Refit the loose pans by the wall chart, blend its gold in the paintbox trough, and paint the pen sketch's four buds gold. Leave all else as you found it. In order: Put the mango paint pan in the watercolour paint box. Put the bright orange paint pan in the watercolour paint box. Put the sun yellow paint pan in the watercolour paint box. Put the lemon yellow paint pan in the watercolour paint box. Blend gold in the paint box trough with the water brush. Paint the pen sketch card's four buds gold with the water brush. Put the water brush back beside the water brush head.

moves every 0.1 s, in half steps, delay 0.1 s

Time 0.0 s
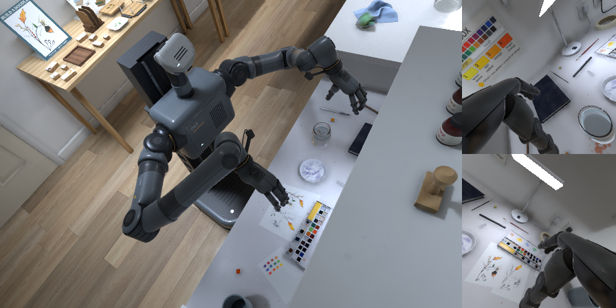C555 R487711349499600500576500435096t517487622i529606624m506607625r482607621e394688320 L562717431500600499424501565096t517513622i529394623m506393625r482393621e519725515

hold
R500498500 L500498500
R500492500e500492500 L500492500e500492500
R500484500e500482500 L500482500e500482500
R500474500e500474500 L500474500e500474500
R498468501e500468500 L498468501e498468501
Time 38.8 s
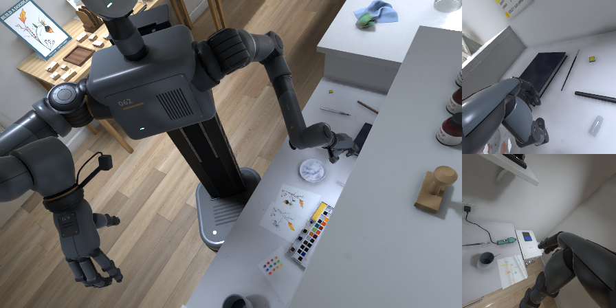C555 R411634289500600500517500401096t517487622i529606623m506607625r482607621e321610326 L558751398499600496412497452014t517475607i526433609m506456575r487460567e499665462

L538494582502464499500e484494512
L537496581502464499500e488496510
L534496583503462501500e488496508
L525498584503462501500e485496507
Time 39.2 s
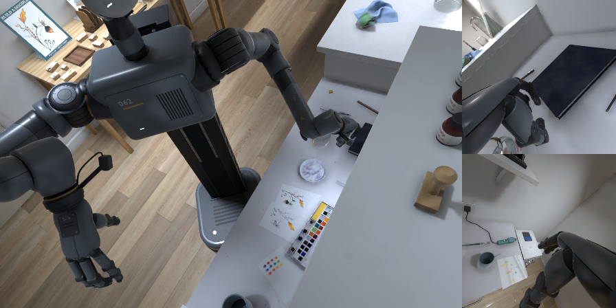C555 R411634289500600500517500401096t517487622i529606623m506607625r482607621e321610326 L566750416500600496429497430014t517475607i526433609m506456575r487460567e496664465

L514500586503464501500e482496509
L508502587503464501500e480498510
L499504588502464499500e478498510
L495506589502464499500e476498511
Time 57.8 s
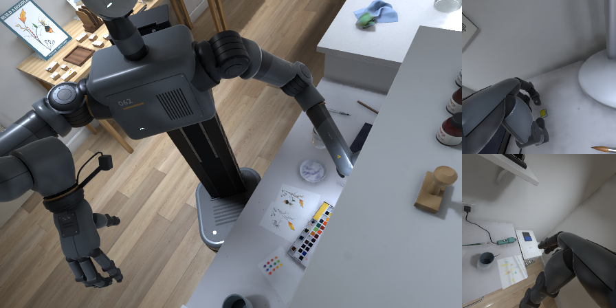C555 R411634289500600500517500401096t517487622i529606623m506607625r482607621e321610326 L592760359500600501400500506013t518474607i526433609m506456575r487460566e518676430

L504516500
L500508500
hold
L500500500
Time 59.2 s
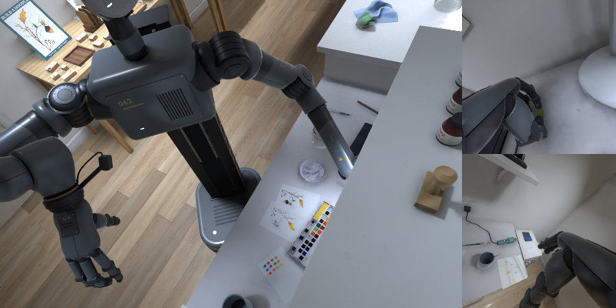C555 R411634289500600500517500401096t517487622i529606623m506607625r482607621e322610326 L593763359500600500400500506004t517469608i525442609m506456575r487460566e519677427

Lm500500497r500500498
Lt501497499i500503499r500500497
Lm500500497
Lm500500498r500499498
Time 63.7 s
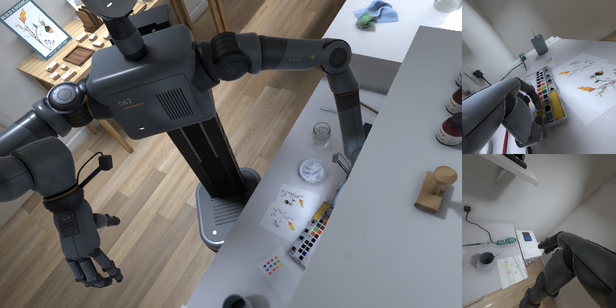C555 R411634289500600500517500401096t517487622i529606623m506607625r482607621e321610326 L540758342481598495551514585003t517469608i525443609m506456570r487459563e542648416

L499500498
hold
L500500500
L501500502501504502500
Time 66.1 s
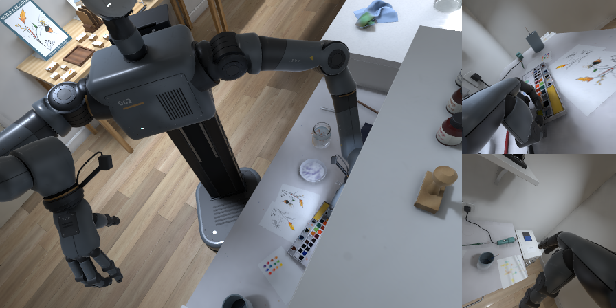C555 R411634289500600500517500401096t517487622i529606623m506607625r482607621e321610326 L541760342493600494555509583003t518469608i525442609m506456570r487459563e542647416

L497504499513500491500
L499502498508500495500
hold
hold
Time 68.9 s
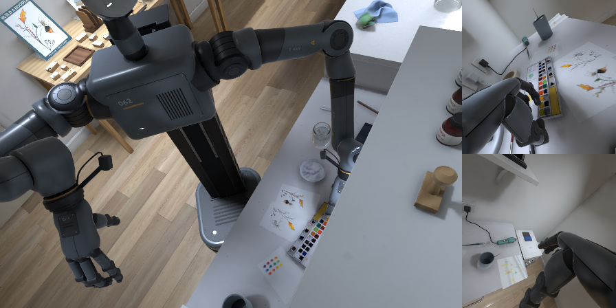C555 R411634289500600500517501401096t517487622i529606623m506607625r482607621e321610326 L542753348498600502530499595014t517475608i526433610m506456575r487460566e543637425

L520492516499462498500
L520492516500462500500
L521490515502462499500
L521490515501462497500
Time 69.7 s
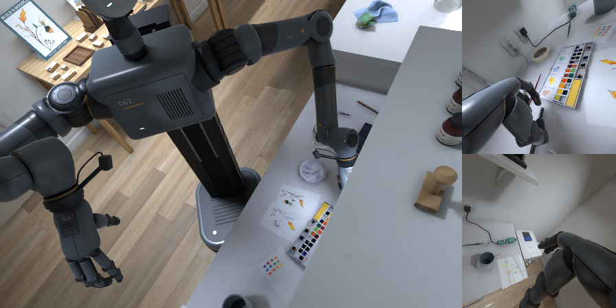C555 R411634289500600500517501401096t517487622i529606623m506607625r482607621e321610326 L551749355499600501474499596014t517475608i526433610m506456575r487460566e533643445

L519492514500462500500
L521492515499462498500e472522527
L520492516501462497500e475520523
L518492517502462499500e472524523
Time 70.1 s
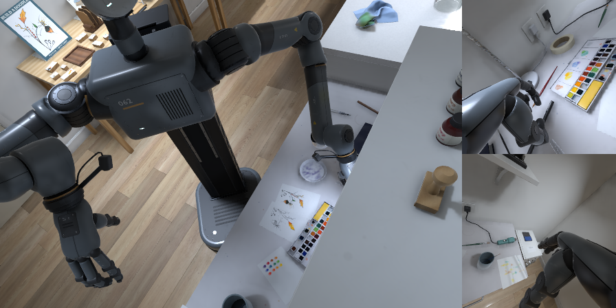C555 R411634289500600500517501401096t517487622i529606623m506607625r482607621e321610326 L555747358499600500450499587014t517475608i526433610m506456575r487460566e529646450

L517492515502462499500e470528519
L518492517502462499500e470526517
L516494518501464497500e471526514
L515494519499464498500e473526510
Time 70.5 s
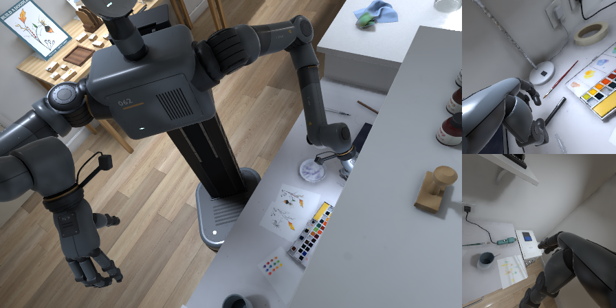C555 R411634289500600500517500401096t517487622i529606623m506607625r482607621e321610326 L560745363499600500425499567014t517475608i526433610m506456575r487460566e521653455

L515496519500462500500
L515496519502462499500
L512496519502462499500
L509496518501464497500
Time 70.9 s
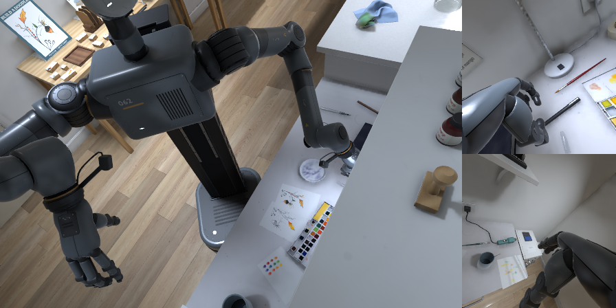C555 R411634289500600500517500401096t517487622i529606623m506607625r482607621e321610326 L563745367499600500410499543014t517475608i526433610m506456575r487460566e515659456

L506496513501478497500
hold
hold
L500502500
L501500502500498500500
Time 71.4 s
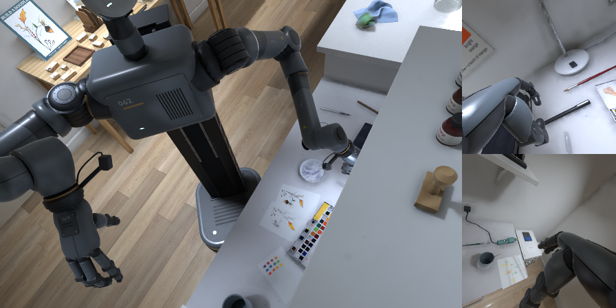C555 R411634289500600500517500401096t517487622i529606623m506607625r482607621e321610326 L563744369500600500406500534014t517475608i526433610m506456575r487460566e513661457

L508498516500484500500
L514496534500470500500e487506506
L515496545500462500500
L514498548500462500500
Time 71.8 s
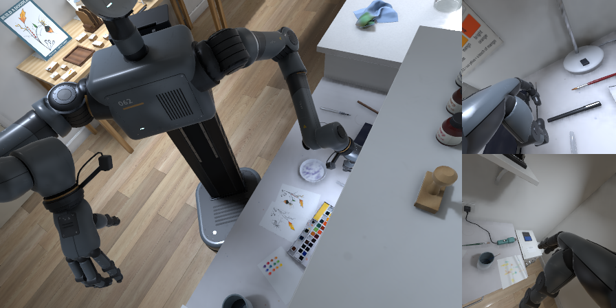C555 R411634289500600500517500401096t517487622i529606623m506607625r482607621e321610326 L566743375500600500401500515014t517475608i526433610m506456575r487460566e510662458

L511500550500462500500
L507502552500462500500
L504504554503462501500
L502504556503462501500e478508507
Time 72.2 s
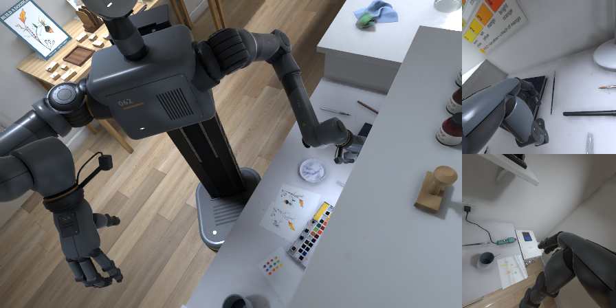C555 R411634289500600500517500401096t517487622i529606623m506607625r482607621e321610326 L567744386499600500401499487014t517475608i526433610m506456575r487460566e504665460

L501506557502462499500e477508508
L501506557500462500500e473510506
L501506557500462500500e473512503
L501506557502462499500e478510502
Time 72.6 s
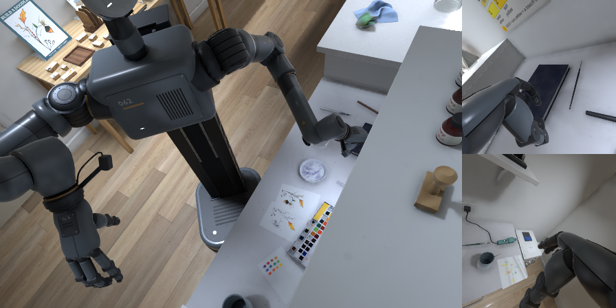C555 R411634289500600500517500401096t517487622i529606623m506607625r482607621e321610326 L568745399499600500409499459014t517475608i526433610m506456575r487460566e498667461

L500506555502462499500
L500506555500462500500
L500506555500462500500
L501506557502462499500
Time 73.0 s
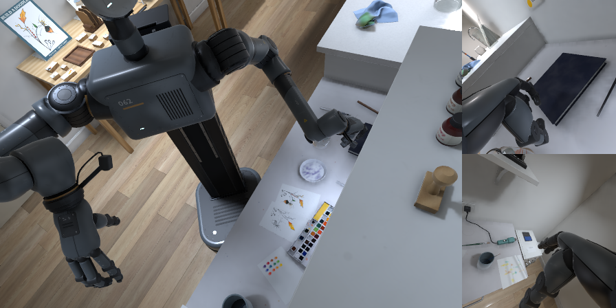C555 R411634289500600500517500401096t517487622i529606623m506607625r482607621e321610326 L567746411500600499424499435014t517475608i526433610m506456575r487460566e493670461

L498506556503462501500e486510497
L496508557501462502500e486508497
L495510570500462500500e479504501
L490516585500462500500e473502506
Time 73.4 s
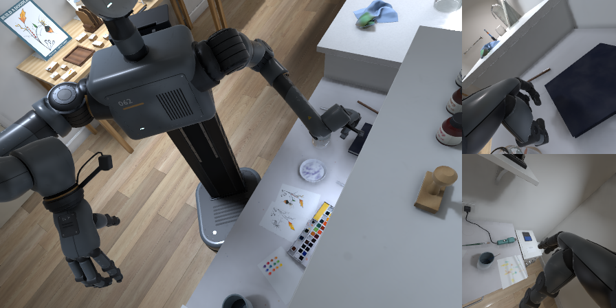C555 R411634289500600500517500401096t517487622i529606623m506607625r482607621e321610326 L567748424499600499446499416014t517475608i526433610m506456575r487460566e489671461

L486520597502462499500e469498511
L480522603502462499500e469496511
L478524607500464500500e469496511
L479526601500466500500e474498507
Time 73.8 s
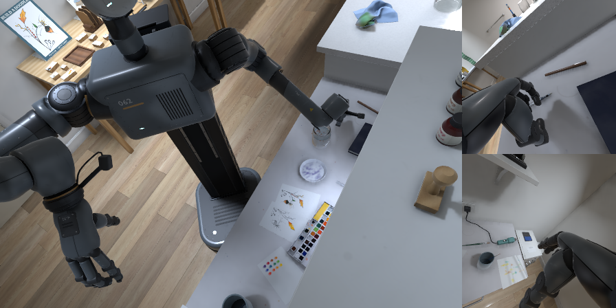C555 R411634289500600500517500401096t517487622i529606623m506607625r482607621e321610326 L563753446500600499471499404014t517475608i526433610m506456575r487460566e482671463

L485526576500474500500e487500501
L490522547500484500500
L497514521502492499500
hold
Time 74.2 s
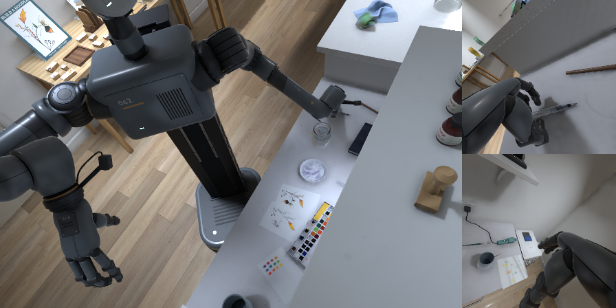C555 R411634289500600500517500401096t517487622i529606623m506607625r482607621e321610326 L560758458500600499485499401014t517475608i526433610m506456575r487460566e480671463

hold
hold
L500510504
L501520509500502500500
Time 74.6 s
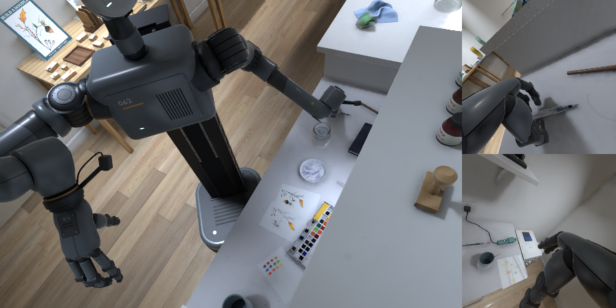C555 R411634289500600500517500401096t517487622i529606623m506607625r482607621e321610326 L560759458500600500485500401014t517475608i526433610m506456575r487460566e480671463

L501522509
L500520504
L500518500
L500516500
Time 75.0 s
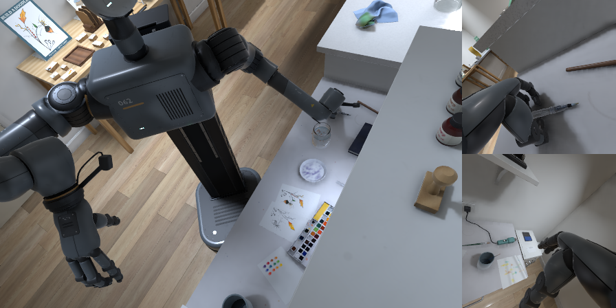C555 R411634289500600500517500401096t517487622i529606623m506607625r482607621e321610326 L560763459500600500484500401014t517475608i526433610m506456575r487460566e481672462

hold
Lt500501500
Lt501500500i500502500m500500498r500500499
Lm500500497r500500498
Lr500500497
Lt500498500i500502500m500500497r500500497
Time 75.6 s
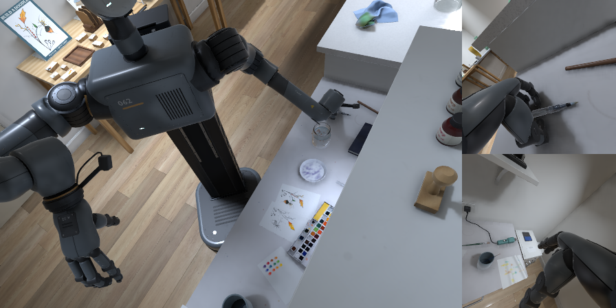C555 R411634289500600500517500401096t517487622i529606623m506607625r482607621e321610326 L560764460500600500484500401013t517475607i526434608m506456573r487460565e481673461

Li500502500m500500497
Lr500499498
hold
Lt500499500i500502500m500500499
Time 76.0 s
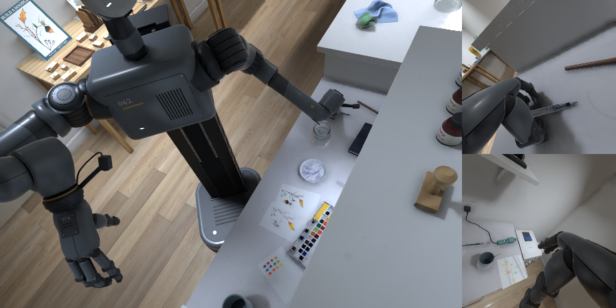C555 R411634289500600500517500401096t517487622i529606623m506607625r482607621e321610326 L560764459500600500484500401010t517473607i525437608m506456569r487459562e481673461

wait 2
L500502500t500498500i500501500
L500500500
hold
Li500501500
Lt500499500
Li500501500
Lt500499500i500501500
Li500501500
Lt500499500i500501500
Li500501500
L500498500t500499500i500501500
Lt500499500i500501500
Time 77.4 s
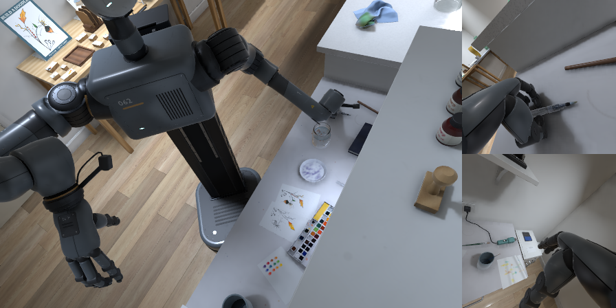C555 R411634289500600500517500401096t517487622i529606623m506607625r482607621e321610326 L560764459500600500484500401005t518470607i525440608m506456569r487459562e481673461

Lt500499500i500501500
Lt500499500i500501500
Lt500496501i500503501m500500506r500501505
Li500504501
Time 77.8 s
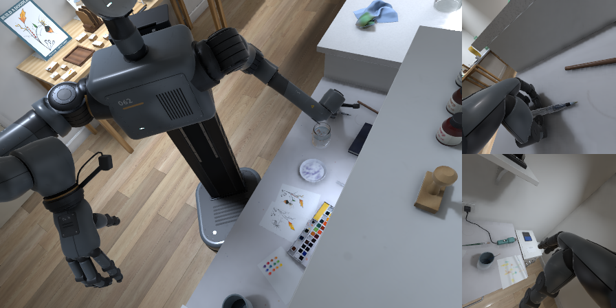C555 R411634289500600500517500401096t517487622i529606623m506607625r482607621e321610326 L560764459500600500484500401004t518469607i525441608m506456569r487459562e481673461

Lt500500501i500499501
Lt500499499i500501499m500500501r500500501
Lm500500497r500500497
L500500500t500497499i500503499
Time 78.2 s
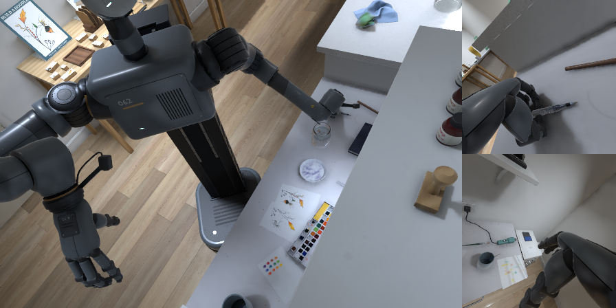C555 R411634289500600500517500401096t517487622i529606623m506607625r482607621e321610326 L560764459500600500484500401002t518468608i525442609m506456575r487460566e481673461

L500486500m500500497
L499470498m500500497r500499498
L501464494501504502500r500499498
L501466487502510503500
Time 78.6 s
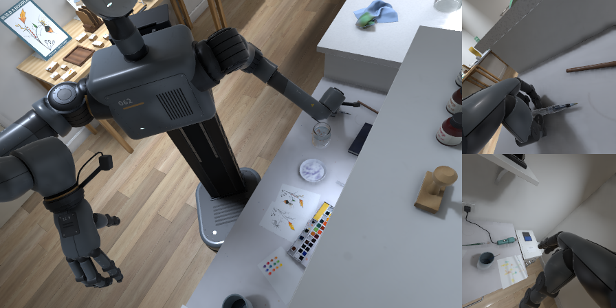C555 R411634289500600500517500401096t517487622i529606623m506607625r482607621e321610326 L560760459500600500484500401001t517467608i525442609m506456570r487459563e480671463

L503468479503522505500e505478518
L504468469506530506500e508476521
L505466463507534507500e512476519
L506464461508536509500
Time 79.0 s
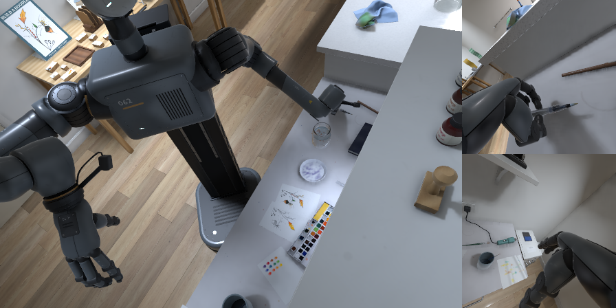C555 R411634289500600500517500401096t517487622i529606623m506607625r482607621e321610326 L561752454497600504467503406001t517467608i525443609m506456569r487459562e481666467

L506464461508538509500
L506466461507538507500
L504466462507536507500
L506466461507536507500e499496503
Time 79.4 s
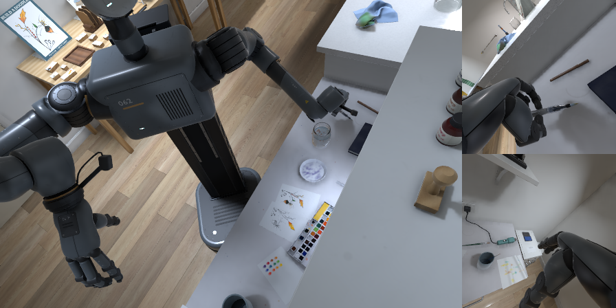C555 R411634289500600500517500401096t517487622i529606623m506607625r482607621e321610326 L562745446493599512442505419001t517467608i525443609m506456569r487459562e484661470

L506466461508536509500e484514494
L505466459507536507500e479520490
L505468459507536507500e487512494
L502472458507538507500e492508495
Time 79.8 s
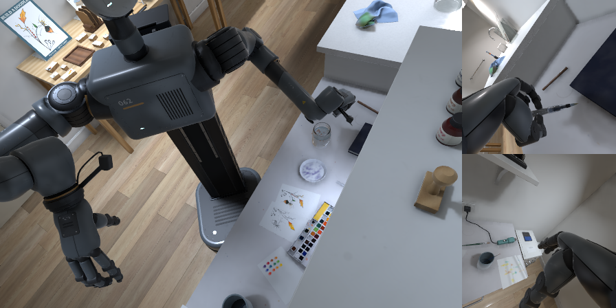C555 R411634289500600500517500401096t517487622i529606623m506607625r482607621e321610326 L563737438491598520422506438001t517467608i525443609m506456569r487459562e481664469

L499478458507538507500e492508495
L496484457507536507500
L492490458507536507500
L489494457507536507500
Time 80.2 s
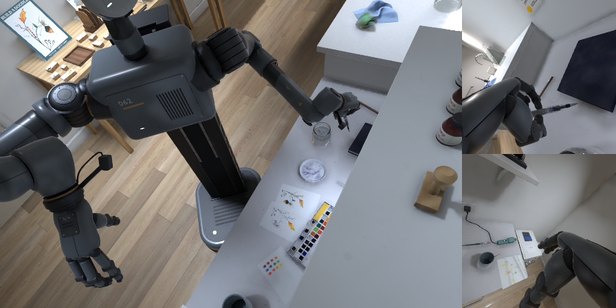C555 R411634289500600500517500401096t517487622i529606623m506607625r482607621e321610326 L563733428492596528408504462001t517467608i525443609m506456569r487459562e482664469

L487498454507536507500
L483502451508536509500
L480506451508536509500
L480508451505536508500e527486502
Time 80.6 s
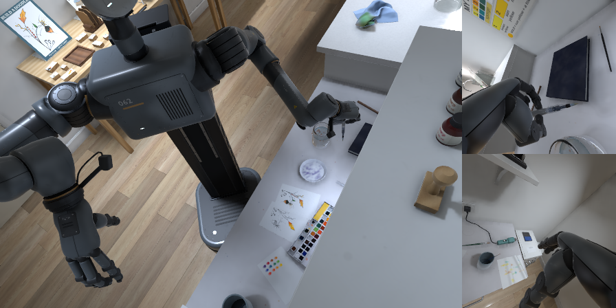C555 R411634289500600500517500401096t517487622i529606623m506607625r482607621e321610326 L560732419495593535401499489001t517467608i525443609m506456569r487459562e486662469

L481510452505536508500
L480510454507538507500
L479510452507538507500
L480508451507536507500
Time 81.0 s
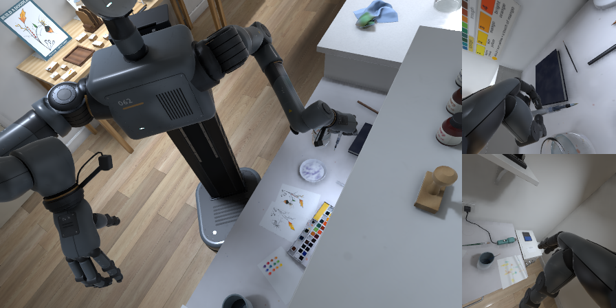C555 R411634289500600500517500401096t517487622i529606623m506607625r482607621e321610326 L556734408501591541402494516001t517467608i525443609m506456569r487459562e492660469

L481508452506536510500
L480508451506536510500
L481508452507536507500e540492489
L484506456507534507500
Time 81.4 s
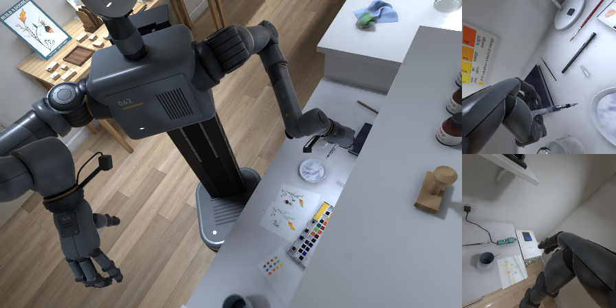C555 R411634289500600500517500401096t517487622i529606623m506607625r482607621e321610326 L552736398507589545410486541001t517467608i525443609m506456569r487459562e500659467

L490504473503522505500
L496502490
hold
hold
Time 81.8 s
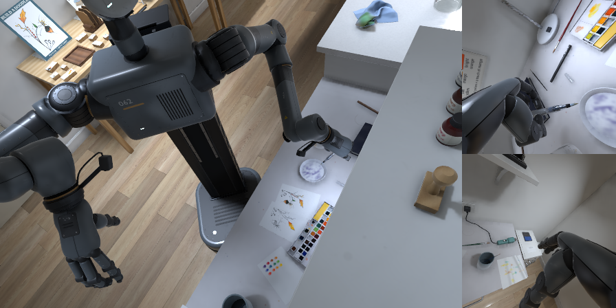C555 R411634289500600500517500401096t517487622i529606623m506607625r482607621e321610326 L551737393511588547417482553001t517467608i525443609m506456569r487459562e503658466

L494500483500514500500
L488502463499530498500
L486504456495536496500
L489504460491536494500
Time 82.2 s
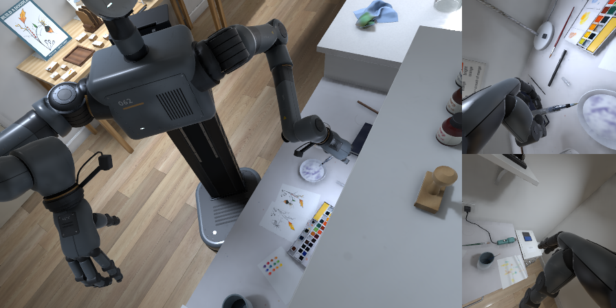C555 R411634289500600500517500401096t517487622i529606623m506607625r482607621e321610326 L549737388518588544425484564001t517467608i525443609m506456569r487459562e505657465

L490502462490536492500
L488502463490538492500e512486500
L490502462493538493500e516486499
L490502462493536493500e513488499
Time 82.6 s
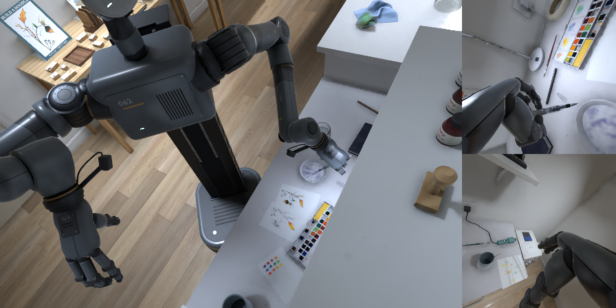C555 R411634289500600500517500401096t517487622i529606623m506607625r482607621e321610326 L547738379534589531445492583001t517467608i525443609m506456569r487459562e508655465

L491502460491536494500
L491502460491536494500
L492502462490536492500
L492500462490536492500
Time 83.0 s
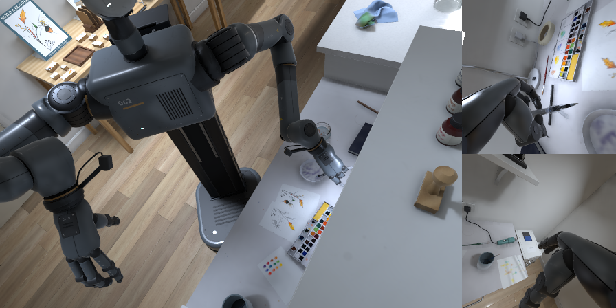C555 R411634289500600500517500401096t517487622i529606623m506607625r482607621e321610326 L546738369545588516469499595001t517467608i525443609m506456569r487459562e510654464

L492502462491538494500
L494502461491538494500
L494502461490536492500
L492502462490536492500
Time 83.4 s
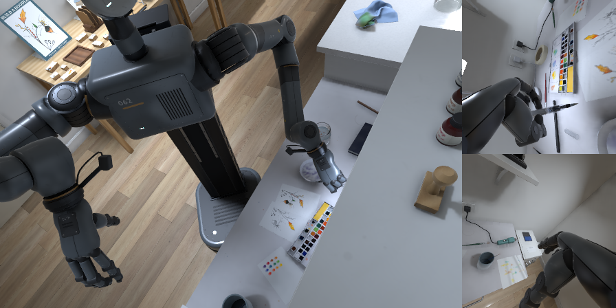C555 R411634289500600500517500401096t517487622i529606623m506607625r482607621e321610326 L545739362551586499493505600001t517467608i525443609m506456569r487459562e511654463

L492502462491536494500
L494502461491536494500
L494500461491538494500
L494500461491538494500
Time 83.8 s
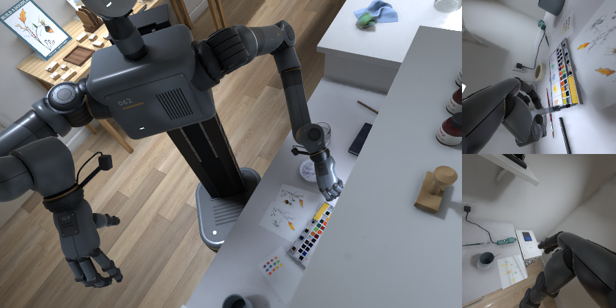C555 R411634289500600500517500401096t517487622i529606623m506607625r482607621e321610326 L543739351553582477524511596001t517467608i525443609m506456569r487459562e509660460

L494502461491536494500
L496502460490536492500
L496502460492536491500
L496502460493536493500
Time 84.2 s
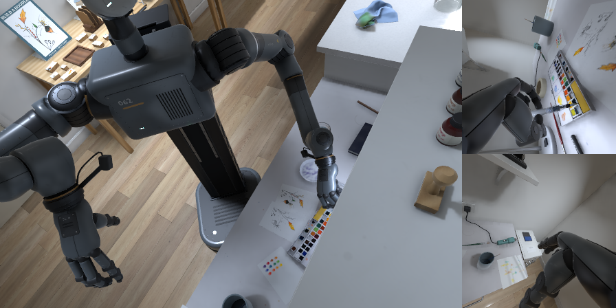C555 R411634289500600500517500401096t517487622i529606623m506607625r482607621e321610326 L541739342549577458550515585001t517467608i525443609m506456569r487459562e508667456

L496502460493538493500
L497502462491536494500
L497502462491536494500
L497502462493536493500
